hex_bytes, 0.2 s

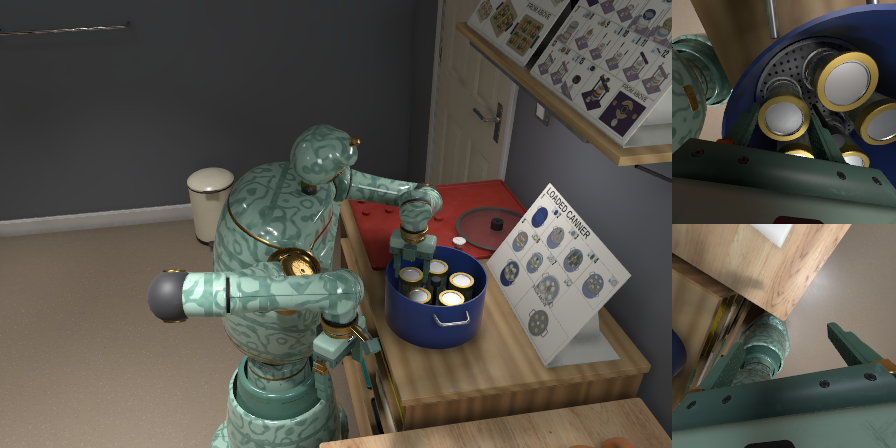R -4 905 853, 0 100 0, -57 0 -82, 110. L 183 988 1276, 1 100 0, 94 0 -33, 63. Base. Camera 1100, -1 54 84, 100 1 0

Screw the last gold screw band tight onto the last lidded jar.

800800800800800800000800800800800800800846800800800
